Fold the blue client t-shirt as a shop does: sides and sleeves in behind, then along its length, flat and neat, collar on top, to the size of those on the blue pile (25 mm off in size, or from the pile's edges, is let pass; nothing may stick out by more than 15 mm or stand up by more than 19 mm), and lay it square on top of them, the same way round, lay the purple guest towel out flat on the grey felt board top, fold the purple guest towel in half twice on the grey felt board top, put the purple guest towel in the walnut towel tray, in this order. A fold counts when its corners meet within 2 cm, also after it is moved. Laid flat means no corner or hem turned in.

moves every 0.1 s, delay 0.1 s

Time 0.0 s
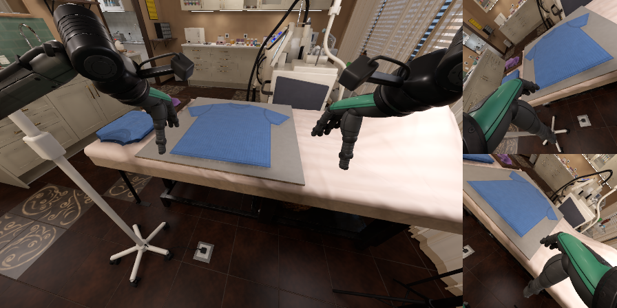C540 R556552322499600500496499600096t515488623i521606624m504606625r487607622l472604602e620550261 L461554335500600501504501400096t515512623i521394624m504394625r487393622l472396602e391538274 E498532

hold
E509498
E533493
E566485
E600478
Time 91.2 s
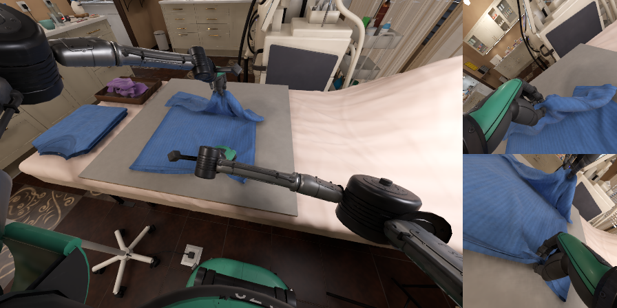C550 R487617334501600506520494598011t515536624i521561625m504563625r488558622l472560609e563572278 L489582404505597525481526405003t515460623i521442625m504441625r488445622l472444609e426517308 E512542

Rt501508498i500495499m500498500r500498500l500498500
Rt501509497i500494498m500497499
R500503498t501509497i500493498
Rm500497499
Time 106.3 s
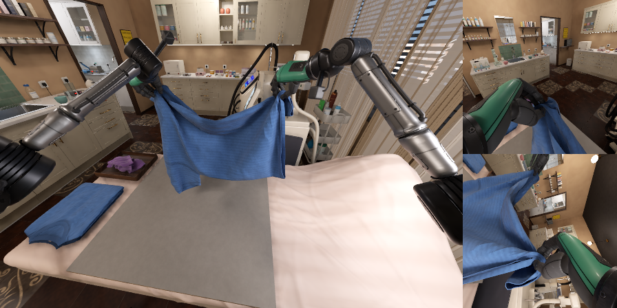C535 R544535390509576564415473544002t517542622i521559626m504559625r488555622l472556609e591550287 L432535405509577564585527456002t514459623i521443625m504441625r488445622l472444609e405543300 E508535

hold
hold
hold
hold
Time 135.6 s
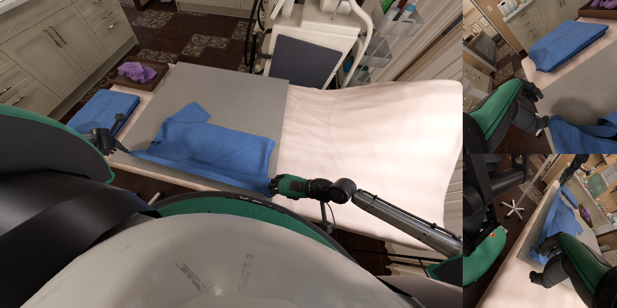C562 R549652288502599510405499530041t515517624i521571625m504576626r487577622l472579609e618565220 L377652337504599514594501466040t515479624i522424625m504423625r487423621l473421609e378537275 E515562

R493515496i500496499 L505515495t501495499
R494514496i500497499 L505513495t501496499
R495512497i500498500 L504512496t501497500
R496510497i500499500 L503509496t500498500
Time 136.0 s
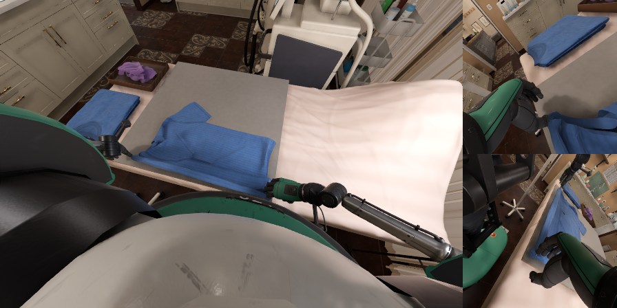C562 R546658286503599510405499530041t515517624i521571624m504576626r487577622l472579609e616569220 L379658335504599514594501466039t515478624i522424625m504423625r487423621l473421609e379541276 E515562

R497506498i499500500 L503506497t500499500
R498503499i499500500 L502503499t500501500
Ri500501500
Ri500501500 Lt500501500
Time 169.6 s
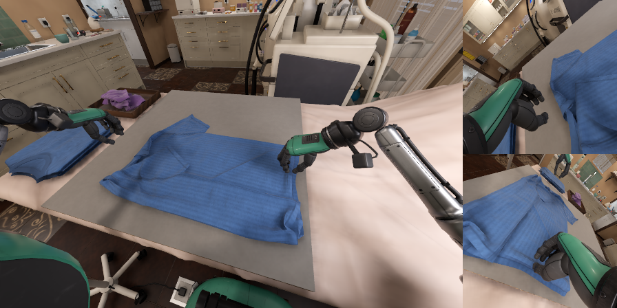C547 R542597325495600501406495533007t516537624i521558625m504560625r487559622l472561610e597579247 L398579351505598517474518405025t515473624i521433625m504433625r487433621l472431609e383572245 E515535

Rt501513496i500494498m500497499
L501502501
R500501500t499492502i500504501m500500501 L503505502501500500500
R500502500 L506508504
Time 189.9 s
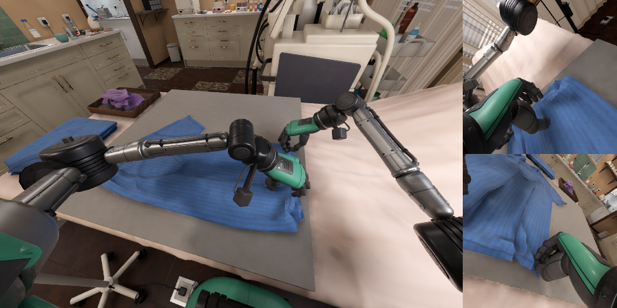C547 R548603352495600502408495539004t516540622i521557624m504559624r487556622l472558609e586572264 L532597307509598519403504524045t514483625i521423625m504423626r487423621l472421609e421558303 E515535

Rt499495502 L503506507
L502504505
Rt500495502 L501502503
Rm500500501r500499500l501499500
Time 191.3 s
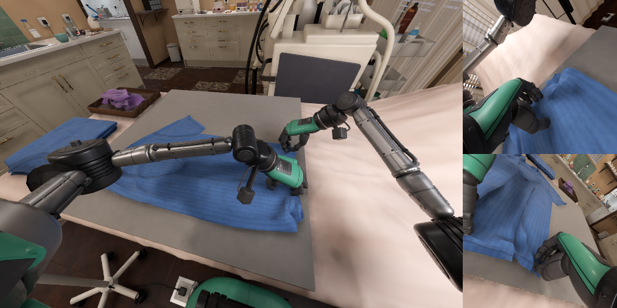C547 R548603352495600502408495539006t515538623i521558625m504559625r487554622l473556609e586572264 L533603310509598520403504524045t515483625i521423625m504423626r487423621l472421609e422560303 E515535

L500502500
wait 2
Lt500499500i500501500m500501500r500502500l500502500
Lr500501500l500501500
Lt500498500i500503500m500502500r500502500l500502500
Lt500494499m500502499r500505500l500506500
Lt501489498i500506499m500503499r500506500
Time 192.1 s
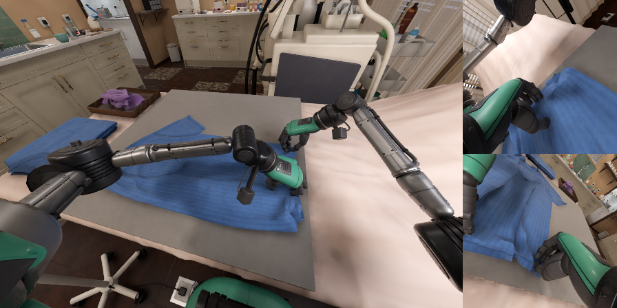C547 R548603352495600502408495539006t515538623i521558625m504559625r487554622l473556609e586572264 L533603310509598520403504524044t515483625i521424625m504424626r487424621l472422609e422560303 E515535

Lt501486498i500507499m500504499
Lt501489498i500507499r500503500l501502500
Lt500494499m500503500r500503500l501503500
Lt500499500m500503500r500503500l500503500
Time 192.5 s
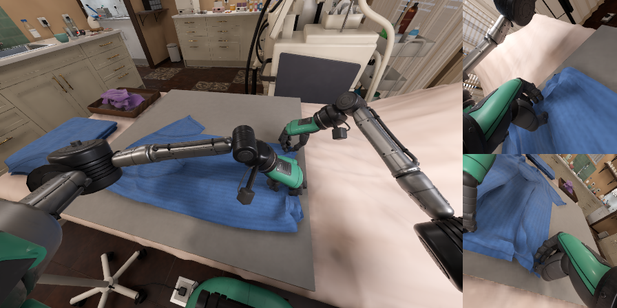C547 R548603352495600502408495539006t515538623i521558625m504559625r487554622l473556609e586572264 L533603310509598519403504524026t516470623i521429625m504429625r487430621l472428609e422560303 E515535

Lt499502501i500501500m500501500r500501500l500501500
Lt499508502i500499501m500500501r500497500l500497500
hold
Lt500504501i500501500m500501500r500499500l500499500
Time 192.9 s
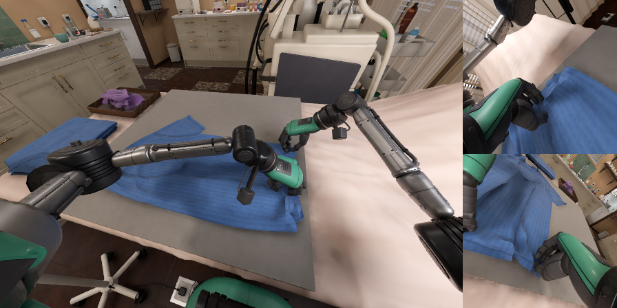C547 R548603352495600502408495539006t515538623i521558625m504559625r487554622l473556609e586572264 L533603310509598519403504524027t515473624i521430625m504430625r487431621l473428610e422560303 E515535

Lt500497500r500505500l500505500
Lt501492498i500503499m500502499
Lt501488497i500505499m500503499
Lt501488497i500506499
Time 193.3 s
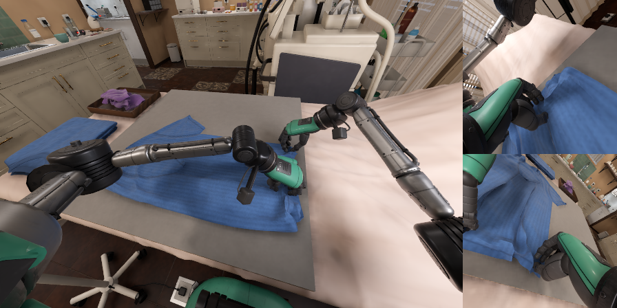C547 R548603352495600502408495539006t515538623i521558625m504559625r487554622l473556609e586572264 L533603310509598519403504524023t516470623i521431625m504432625r487434622l473432610e422560303 E515535

Ll500501500
L500501500t500495499i500505499m500502500r500502500l500502500
Lt500496499m500502500
Li500504499m500503500r500502500l500502500
Li500504500r500502500l500502500
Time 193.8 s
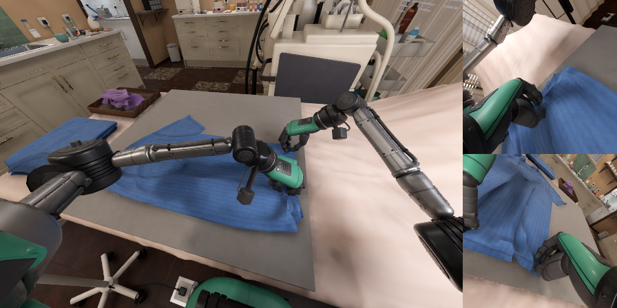C547 R548603352495600502408495539006t515538623i521558625m504559625r487554622l473556609e586572264 L533603310509598520403504524009t516460621i521436624m504435624r487437621l472434610e422560303 E515535

Lt500497500
Li500504500m500502500r500502500l500502500
Lt500496500i500505499m500502500r500502500l500502500
Lt500496499m500503500r500502500l500503500
Lt500496499i500505499r500503500
Lt500496499i500505499m500503500l500502500
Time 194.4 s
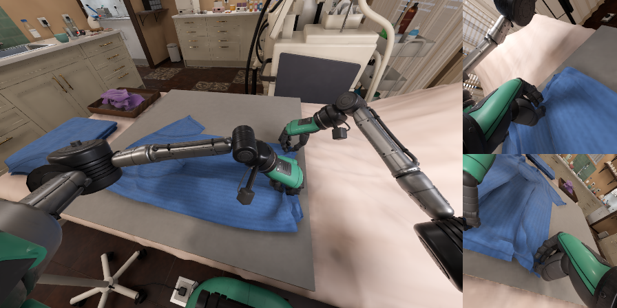C547 R548603352495600502408495539006t515538623i521559625m504559625r487554622l473556609e586572264 L533603310509598519403504524004t516457621i521438625m504438624r487440621l472438610e422560303 E515535

Lm500503499
L500502501t500495498i500506498r500501500l500502500
Lm500503499r500502500
hold
Lr500501500
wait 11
L500500500
L500499500
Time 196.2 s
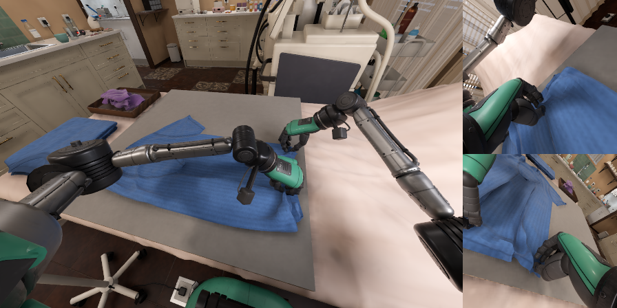C547 R548603352495600502408495539006t515538623i521559625m504559625r487554622l473556609e586572264 L533603310509598520403504524002t516457621i521439624m504440625r487444621l472441609e422560303 E515535

L499497499
L499494498
L500492498
L500491497
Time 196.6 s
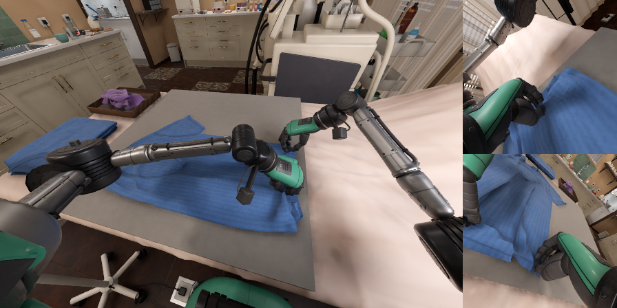C547 R548603352495600502408495539006t515538623i521559625m504559625r487554622l473556609e586572264 L533602310509598519403504524001t516456621i521440624m504440625r487444621l472441609e422560303 E515535

L500491496
L500491496
L500491496
L500491496
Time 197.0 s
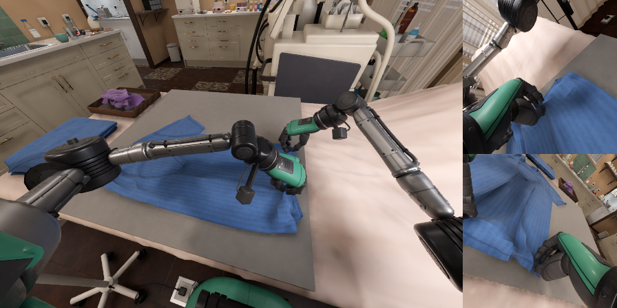C547 R548603352495600502408495539006t515538623i521559625m504559625r487554622l473556609e586572264 L532598308509598519403504524001t516456621i521441624m504441625r487444621l472441609e422559303 E515535

L499491495
L500491495
L500492496
L500494496
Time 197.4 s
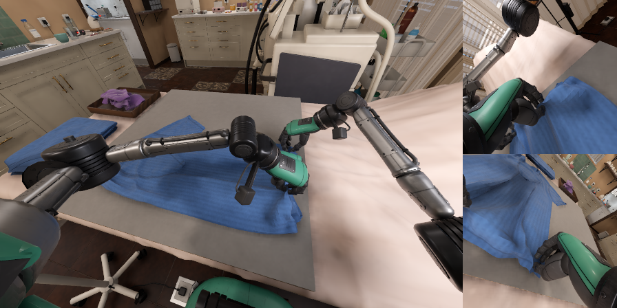C547 R548603352495600502408495539006t515538623i521559625m504559625r487554622l473556609e586572264 L532594306509598520403504524001t516456621i521441624m504441625r487444621l472441609e422557304 E515535

L500495497
L500496498
hold
hold
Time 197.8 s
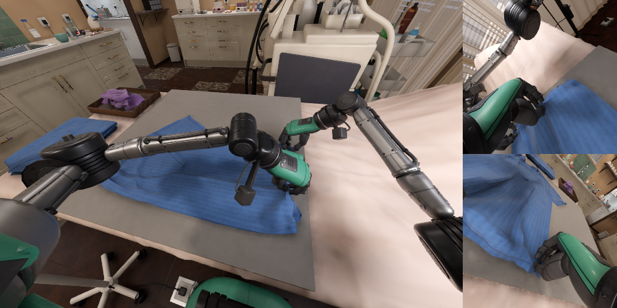C547 R548603352495600502408495539006t515538623i521559625m504559625r487554622l473556609e586572264 L532592305509598520403504524001t516456621i521441624m504441625r487444621l472441609e422557304 E515535

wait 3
L500500499t500496499i499504499
L500500498t500498500i499503500m500501500
L499499496t500499500i500502500
L499499495t501500500r500501500l500501500
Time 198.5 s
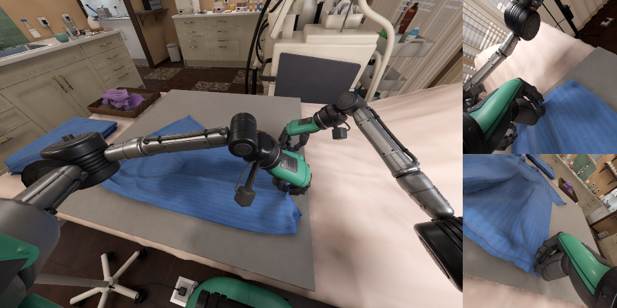C547 R548603352495600502408495539006t515538623i521559625m504559625r487554622l473556609e586572264 L532592304509598519403504524001t515457622i521441625m504440625r487444621l472441609e422557304 E515535

L499499493l500502500
L499499492
L498499492t500500501
L498499492
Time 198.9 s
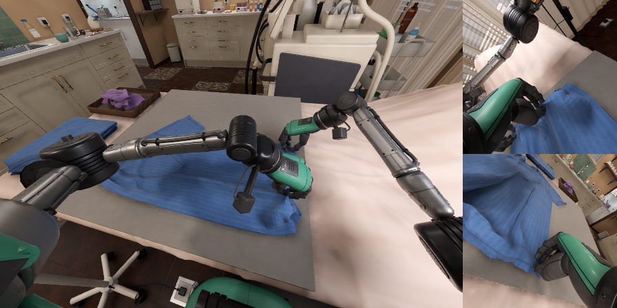C547 R548603352495600502408495539006t515538623i521559625m504559625r487554622l473556609e586572264 L531592301509598520403504524001t516458622i521442625m504441625r487445621l472443610e421557304 E515535

L499499492
L499499493m500501500r500501500
L499499493l500501500e499496501
L499499494m500501500e499496501
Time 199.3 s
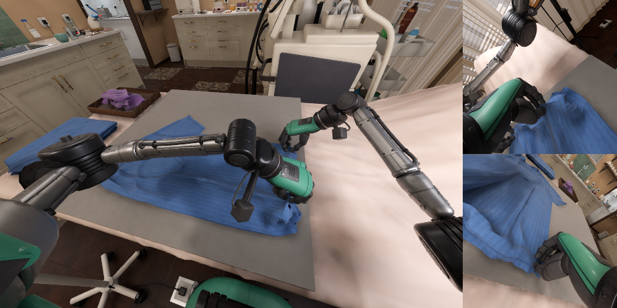C547 R548603352495600502408495539006t515538623i521559625m504559625r487554622l473556609e586572264 L531591298509598520403504524001t516458623i521442624m504441625r487445621l472443609e421557304 E515535

L499499496i500501500m500501500r500501500
L499499497
hold
Lt500498499i500502500m500501500
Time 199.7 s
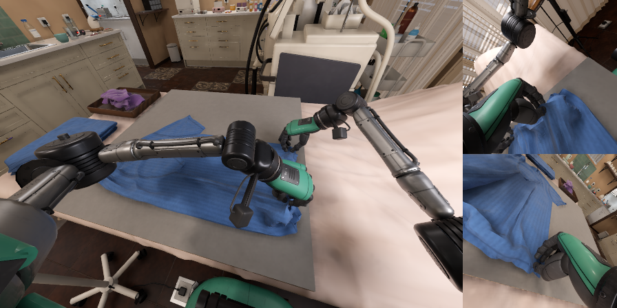C547 R548603352495600502408495539006t515538623i521559625m504559625r487554622l473556609e586572264 L530591296509598520403504524001t516458623i521442625m504442625r487446621l472444609e420556304 E515535

L501500500
Ll500501500
hold
L500500500r500501500
L500500499
L500500498
L499499496
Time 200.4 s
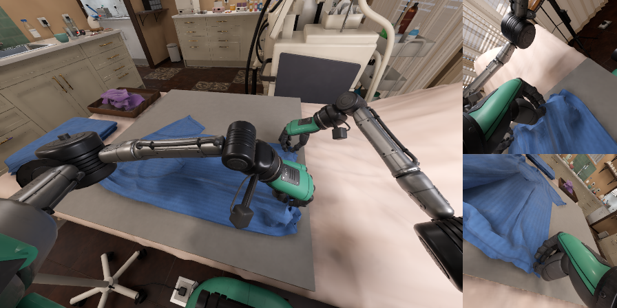C547 R548603352495600502408495539006t515538623i521559625m504559625r487554622l473556609e586572264 L530591296509598520403504524001t516459623i521443625m504442625r487447621l472445609e420556304 E515535

L499498494
L498498493
L498498492
L498497491
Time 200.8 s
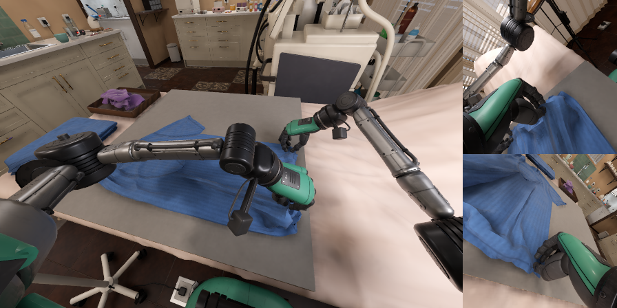C547 R548603352495600502408495539006t515538623i521559625m504559625r487554622l473556609e586572264 L529590293509598519403504524001t516459623i521443625m504442625r487447621l472445609e420556304 E515535

L499497491
L499497491
L498498491
L498498492
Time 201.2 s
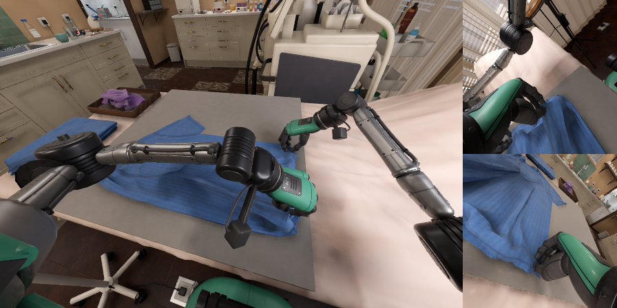C547 R548603352495600502408495539006t515538623i521559625m504559625r487554622l473556609e586572264 L529589290509598519403504524001t516459623i521443625m504443625r487447621l472445609e420556304 E515535

L499498493
L499498495
L500499496
hold
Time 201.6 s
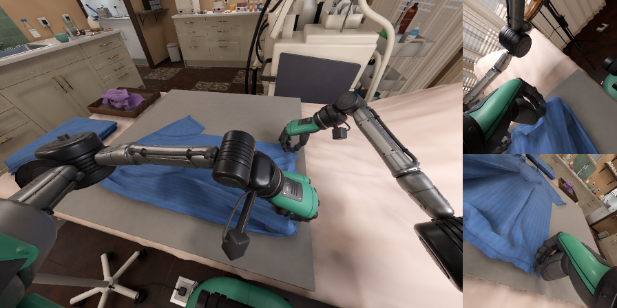C547 R548603352495600502408495539006t515538623i521559625m504559625r487554622l473556609e586572264 L528588287509598520403504524001t516459623i521443625m504443625r487447621l472445609e420556304 E515535

L500500499
hold
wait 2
L500498500499500501500
L500495499497500501500t500496499i500502499m500502499
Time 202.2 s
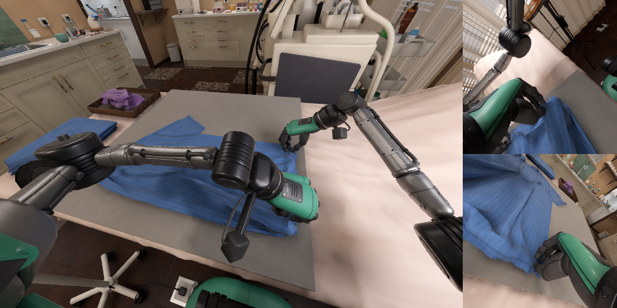C547 R548603352495600502408495539006t515538623i521559625m504559625r487554622l473556609e586572264 L528588286509598519403504524001t516459623i521443625m504442625r487447621l472445609e420556304 E515535

L499492499496500502500t500495498
L498490498494500502500
L498487498493500502500
L498486498492500503500
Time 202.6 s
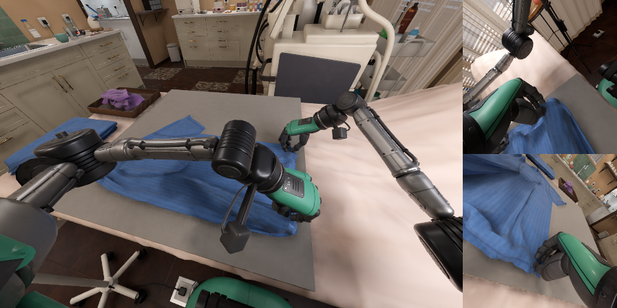C547 R548603352495600502408495539006t515538623i521559625m504559625r487554622l473556609e586572264 L527585285506599512403503524000t516458623i521443625m504443625r487447621l472445609e421555304 E515535

L498485498492500503500
L497485498491500503500
L497485498491500503500
L497486498492500503500
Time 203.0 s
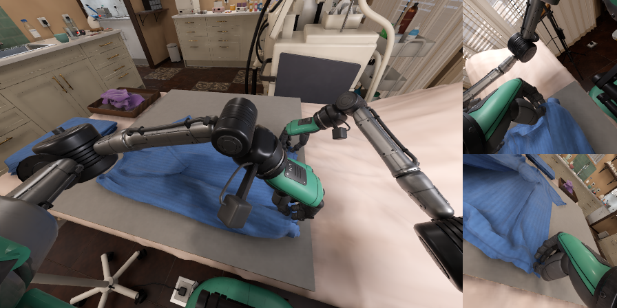C547 R548603352495600502408495539006t515538623i521559625m504559625r487554622l473556609e586572264 L526579284502600500403502524000t516458623i521443625m504443625r487447621l472445609e422553305 E515535

L498485498492500503500
L498486498492500503500
L498485498491500503500
L497486498491500503500
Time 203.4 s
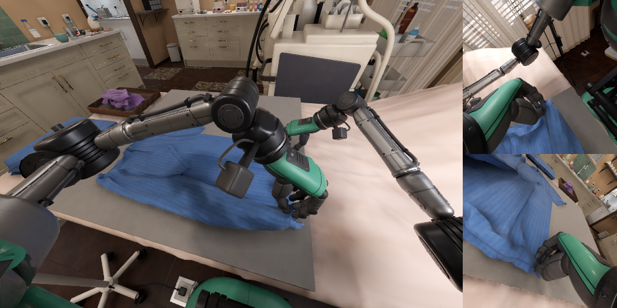C547 R548603352495600502408495539006t515538623i521559625m504559625r487554622l473556609e586572264 L525573283498599489403501524000t516458623i521443625m504443625r487447621l472445609e423551306 E515535

L497485498492500503500
L497486498492500503500
L498487498492500502500e502494501
L499489499493500502500
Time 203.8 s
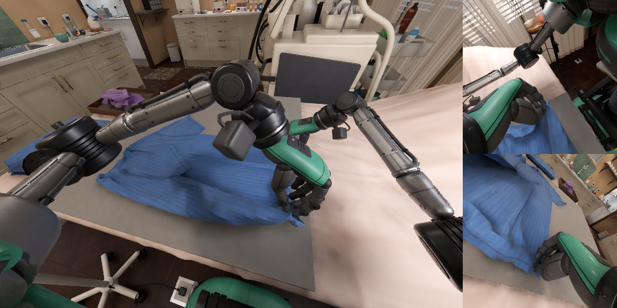C547 R548603352495600502408495539006t515538623i521559625m504559625r487554622l473556609e586572264 L523567281494597477403500524000t516458623i521443625m504443625r487447621l472445609e425550307 E515535

L499492499495500502500
L499495499496500501500
L500497500498500501500
L500499500
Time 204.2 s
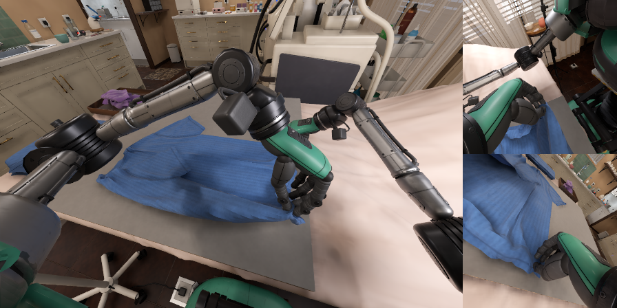C547 R548603353495600502408495539006t515537623i521559625m504559625r487554622l473556609e586572264 L522564281492595470403500524000t516458623i521443625m504443625r487447621l472445609e425549308 E515535

hold
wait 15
L500501499
L499503496
L499505493
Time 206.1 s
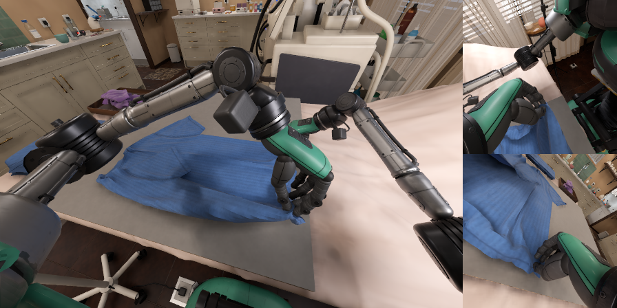C547 R548603352495600502408495539006t515537623i521559625m504559625r487554622l473556609e586572264 L522564280492595470403499524000t516458623i521443625m504443625r487447621l472445609e425549308 E515535

L498507491501500499500
L498509489
L498510488
L498511488501500500500
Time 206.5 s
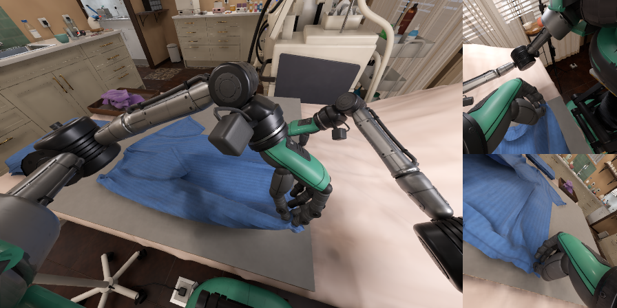C547 R548603352495600502408495539006t515537623i521559625m504559625r487554622l473556609e586572264 L522567277493595471403500524000t516458623i521443625m504443625r487447621l472445609e424550307 E515535

L498512488
L498512488501500500500
L498512488
L499513489501500500500
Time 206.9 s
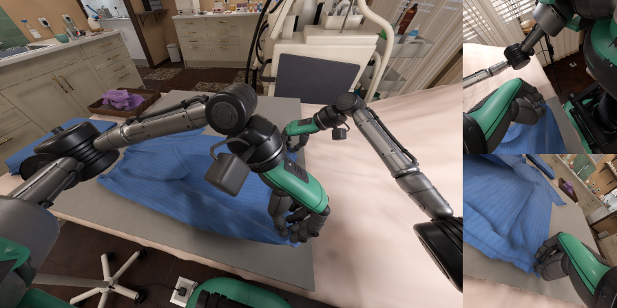C547 R549603352495600502408495539006t515537623i521559625m504559625r487554622l473556609e586572264 L521572272493596472403499524000t516458623i521443625m504443625r487447621l472445609e422553306 E515535

L499514490501500499500
L499515492502500499500
L500515495
L502514501502500500500
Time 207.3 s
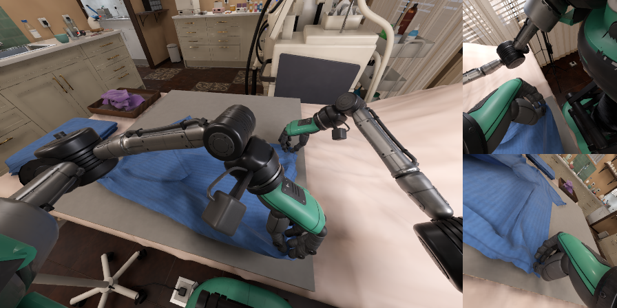C547 R548603352495600502408495539006t515537623i521559625m504559625r487554622l473556609e586572264 L520578268493596474403500524000t516458623i521443625m504443625r487447621l472445609e421555305 E515535

L504512507502500500500
L505510512502500499500
L506508514502500499500
L507506515
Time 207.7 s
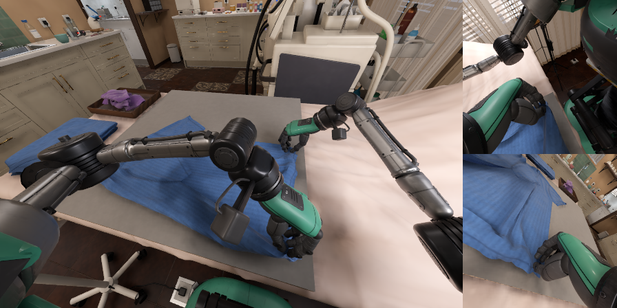C547 R548603353495600502408495539006t515537623i521559625m504559625r487554622l473556609e586572264 L521583270494597477403500524000t516458623i521443625m504443625r487447621l472445609e421557304 E515535

L507505515502500500500
L507506515
L507506514502500499500
L506507514502500499500
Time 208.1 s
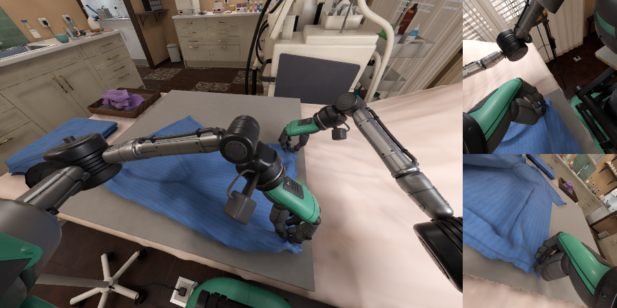C547 R548603352495600502408495539006t515537623i521559625m504559625r487554622l473556609e586572264 L524586276494598479403499524000t516458623i521443625m504443625r487447621l472445609e423558304 E515535

L505508514502500499500e501499501
L505509513503500499500i499503499
L505510513504499499500
L505510512504500499500
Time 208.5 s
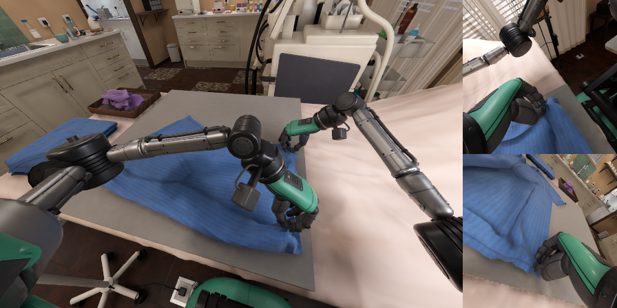C547 R548603352495600502408495539006t515537623i521559625m504559625r487554622l473556609e586572264 L526589282495598482403500524000t516458623i521443625m504443625r487447621l472445609e423558304 E515535

L505510512503500499500t500496499
L505510513503500499500
L504510513503500499500
L504511512503500499500
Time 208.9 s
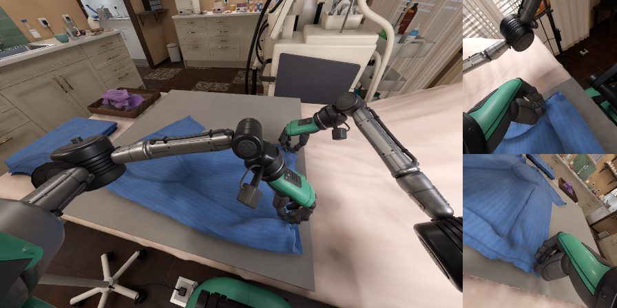C547 R548603352495600502408495539006t515537623i521559625m504559625r487554622l473556609e586572264 L529593287497599487403500523000t515458623i521443625m504443625r487447621l472445609e424559304 E515535

L505511511503500499500
L505511512504500499500
L504510512
L503510511503500499500
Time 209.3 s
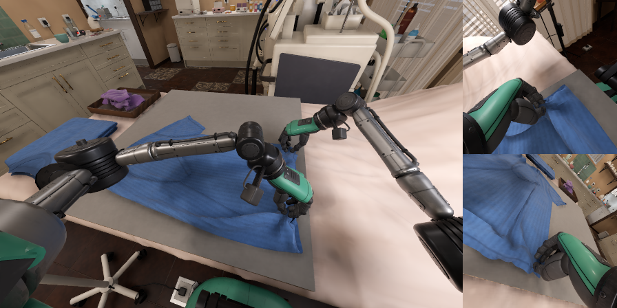C547 R548603352495600502408495539006t515537623i521559625m504559625r487554622l473556609e586572264 L530598292498600491403500524000t515458623i521443625m504443625r487447621l472445609e425560304 E515535

L503509510
L503507507502500500500
L502504505
L501502503
